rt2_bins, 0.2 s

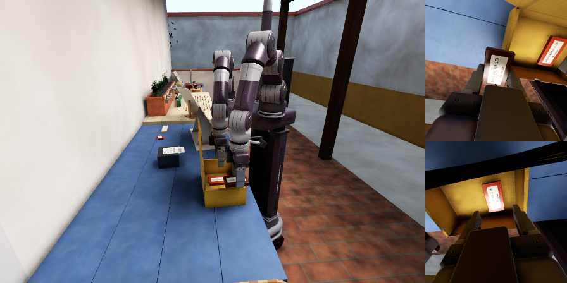R 360 181 895, 1 1 -100, -45 -89 -2, 72. L 415 374 916, -1 -1 -100, -46 -89 1, 53. Base. Camera 851 878 1344, -50 -77 -39, -83 55 -1

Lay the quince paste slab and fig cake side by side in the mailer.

0 104 99 141 128 128 128 59 125 100 123 128 128 128 122 128 128 128
